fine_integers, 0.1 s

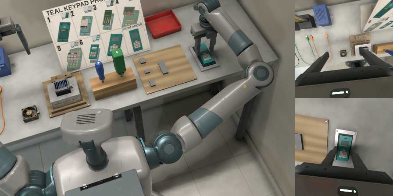R 505 -582 43, 0 0 -100, 0 -100 0, 57. L 581 212 264, 0 0 -100, 0 -100 0, 128. Base. Camera -477 -65 1286, 55 -13 -83, -31 -95 -6
50540,-58198,4291,-31407,28,33,5663,58055,21233,26358,-31411,-8,37,12800,0,0,0

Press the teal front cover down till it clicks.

50554,-58226,4220,-31419,28,17,3863,58049,21246,26351,-31420,-7,21,12800,-19,9,0
